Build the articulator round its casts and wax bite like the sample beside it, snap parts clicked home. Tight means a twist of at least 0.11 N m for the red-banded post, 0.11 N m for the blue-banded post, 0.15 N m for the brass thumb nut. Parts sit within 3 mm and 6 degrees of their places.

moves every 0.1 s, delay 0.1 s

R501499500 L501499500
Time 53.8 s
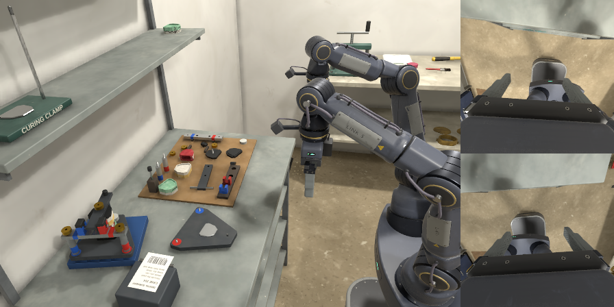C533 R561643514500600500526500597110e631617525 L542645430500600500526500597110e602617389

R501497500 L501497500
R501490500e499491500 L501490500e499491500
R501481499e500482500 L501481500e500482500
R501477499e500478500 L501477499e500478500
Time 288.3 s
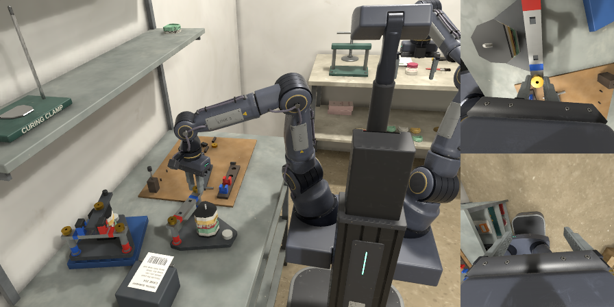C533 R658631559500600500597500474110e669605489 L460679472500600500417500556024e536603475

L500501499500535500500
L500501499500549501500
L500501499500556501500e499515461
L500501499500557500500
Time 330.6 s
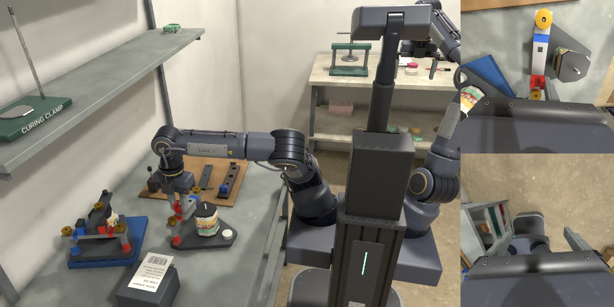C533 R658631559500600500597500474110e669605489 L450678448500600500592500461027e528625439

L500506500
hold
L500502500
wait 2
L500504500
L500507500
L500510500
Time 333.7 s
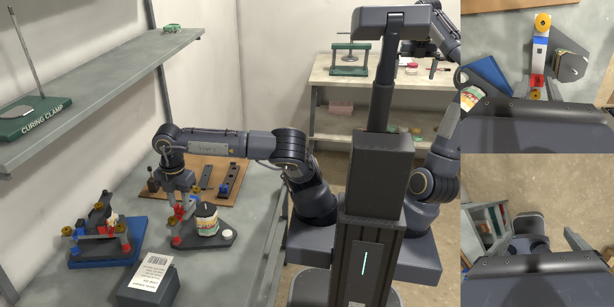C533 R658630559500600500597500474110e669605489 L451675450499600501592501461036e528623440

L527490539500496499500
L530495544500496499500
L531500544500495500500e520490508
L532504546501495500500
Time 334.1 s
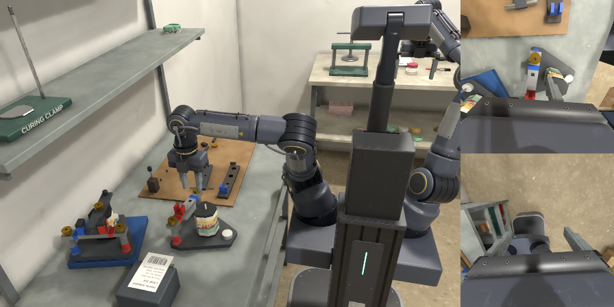C533 R658630559500600500597500474110e669605489 L461670465500600500594500466044e536617446

L531510544501495500500
L529515543501496499500
L526521538501496499500
L521525530501497500500
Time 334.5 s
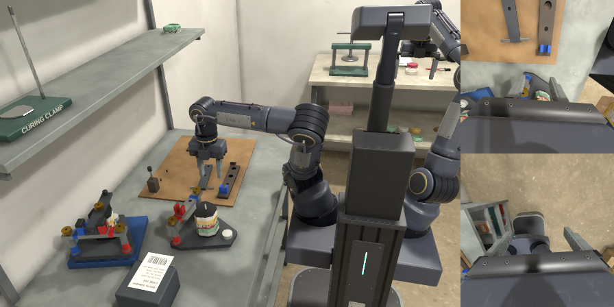C533 R658631559500600500597500474110e669605489 L474674485500600500596500473050e543613450

L514526519500498500500
L507525510500498500500
L503521504501499500500
L501514501
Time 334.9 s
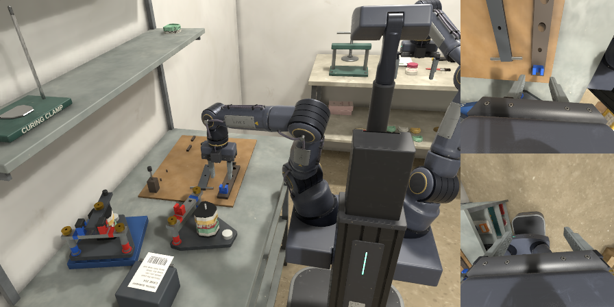C533 R658631559500600500597500474110e669605489 L480685495500600499597500477050e543612452

L500508500
L499505500
L500503499
L500501499
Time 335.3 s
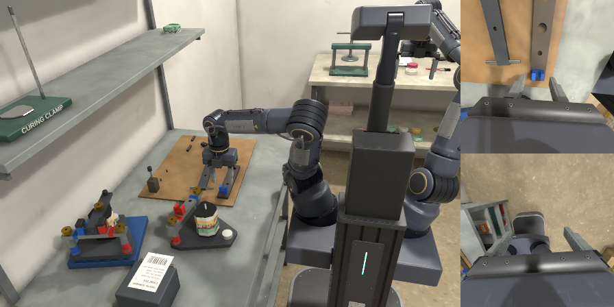C533 R658631559500600500597500474110e669605489 L480690495500600500597500477050e542612452

hold
hold
hold
L501509499500500500490
L502517499
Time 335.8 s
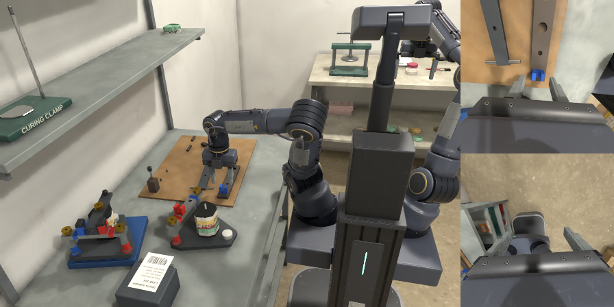C533 R658631559500600500597500474110e669605489 L480690495500600500597500477050e542612452

L502519499
L501515500
L500510500
L500505499
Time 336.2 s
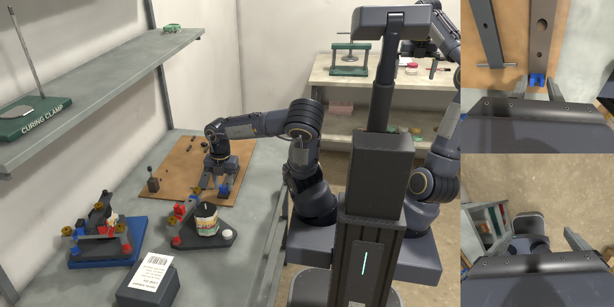C533 R658631559500600500597500474110e669605489 L481698495500600500597500477040e541612453

hold
hold
L500499500500500500476
hold
hold
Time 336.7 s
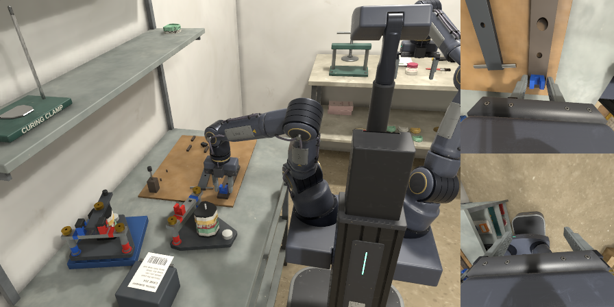C533 R658631559500600500597500474110e669605489 L480699495500600500597500476040e540612453

hold
hold
hold
L500499499
L500494499
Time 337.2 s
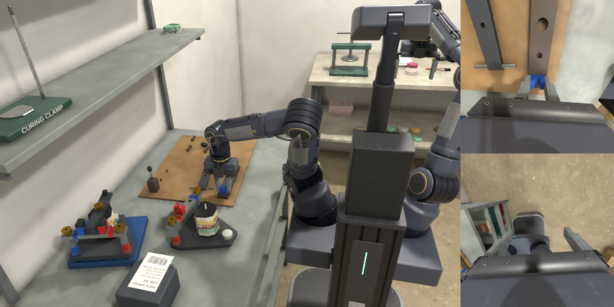C533 R658631559500600500597500474110e669605489 L480699495500600500597500476027e540612453

L500488500
L501483500
L501481500
L500487499
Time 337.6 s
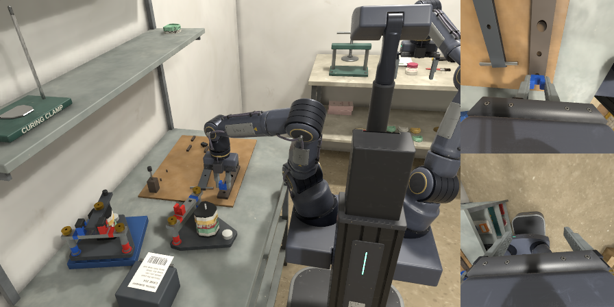C533 R658631559500600500597500474110e669605489 L481693495500600500597500477027e542612452

hold
hold
L500500500
L500498500
L499488499
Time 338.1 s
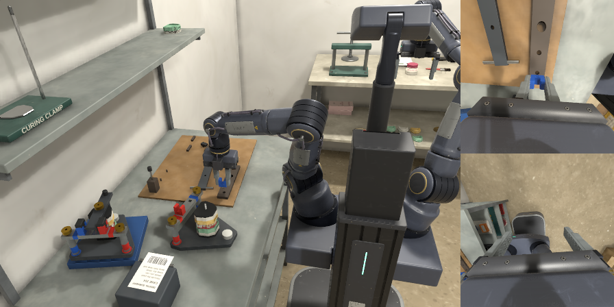C533 R658631559500600500597500474110e669605489 L480691495500600500597500476027e542612452

L497477496500501500500
L493470489500503500500
L487467482500504500500
L479467473500504499500
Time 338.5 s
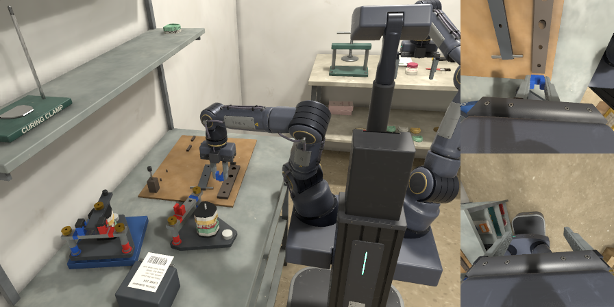C533 R658631559500600500597500474110e669605489 L478681492500600500596500474027e544613450

L473470466500505500500
L470477462499506500500
L470484460499506500500
L471491462500505500500
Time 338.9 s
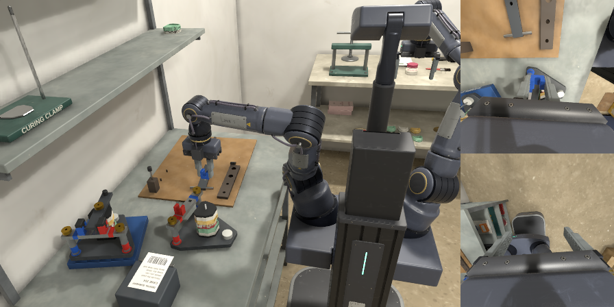C533 R658631559500600500597500474110e669605489 L467669477501600500594500466027e540614448

L473498465500504501500
L479507474499503501500
L486514482
L493515491
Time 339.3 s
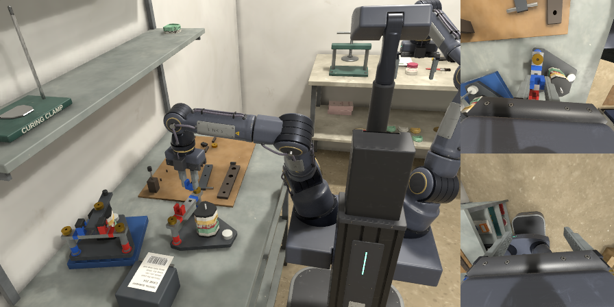C533 R658631559500600500597500474110e669605489 L457670463500600500592500461027e533618445

L498512497
L501508500
L501505500
L500502500
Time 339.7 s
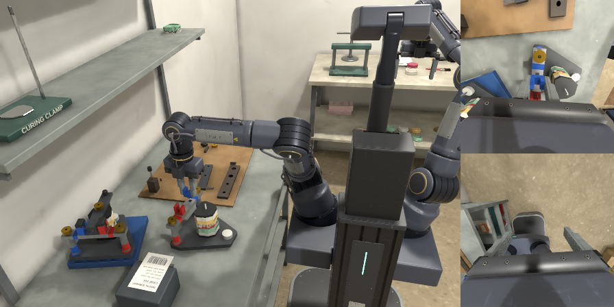C533 R658631559500600500597500474110e669605489 L456675462500600500592500461027e532619444

L500501500
hold
L501500500
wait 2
L500502500
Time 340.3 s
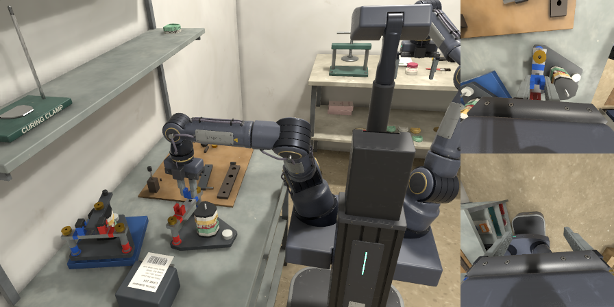C533 R658631559500600500597500474110e669605489 L456676462500600500592500461027e532620444

L500504500500501500500
L501506500
L501506500
L500506500
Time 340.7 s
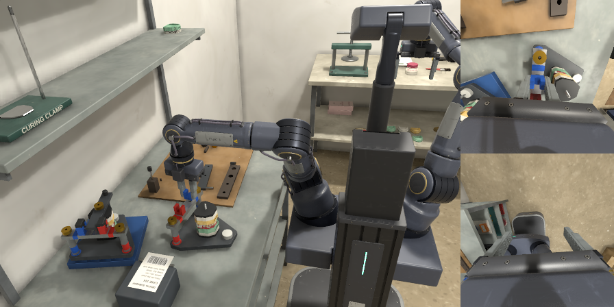C533 R658631559500600500597500474110e669605489 L456677462500600500592500460027e532620443

L500506500
hold
hold
hold
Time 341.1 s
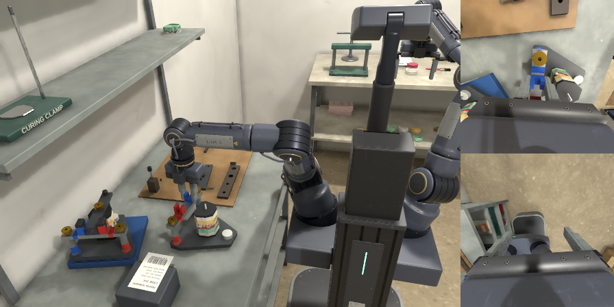C533 R658631559500600500597500474110e669605489 L456679462500600500592500460027e532620443

L500504500
L500507500
L500510500
L500513500
L500515500
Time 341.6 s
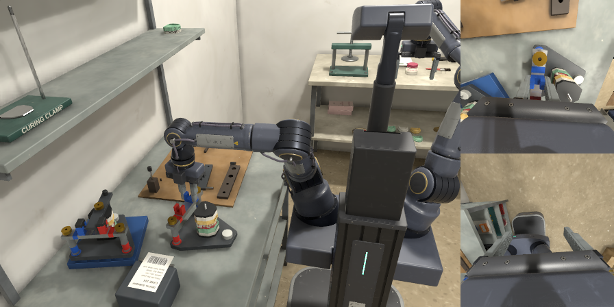C533 R658631559500600500597500474110e669605489 L456680462499600500592501460027e532620443

hold
L500515500
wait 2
L500511500
L500507500
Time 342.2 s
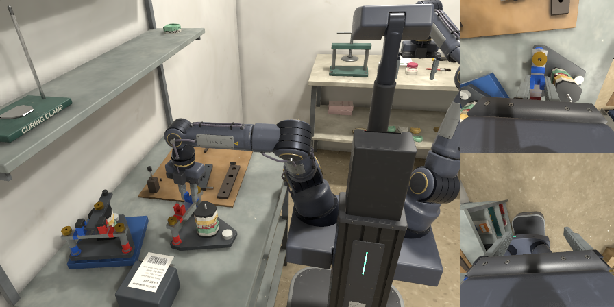C533 R658631559500600500597500474110e669605489 L456680462499600500592501461027e531621442

L501502500
L501499500
L501498500
hold
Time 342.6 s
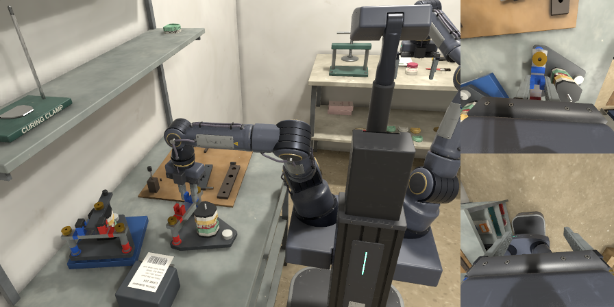C533 R658630559500600500597500474110e669605489 L456680462500600500592500460027e532621443

hold
Re496499499 L501499500500500500500
hold
hold
hold
